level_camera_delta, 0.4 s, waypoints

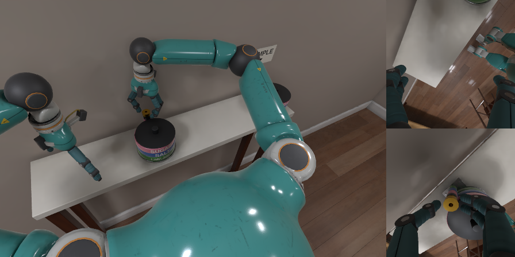R -141 537 553, -7 100 1, 97 7 -21, 36, tips 0 -27 145, 12 26 146, -12 27 146. L -291 500 309, 0 100 -1, 85 0 -53, 126, tips 0 88 137, 12 -87 138, -12 -87 138. Base. Camera 651, 4 75 66, 100 -6 0

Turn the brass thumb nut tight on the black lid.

R500500499500501500495t500504500i500497500m500496500 L500500500t500500500i500500500m500500500 B500500500
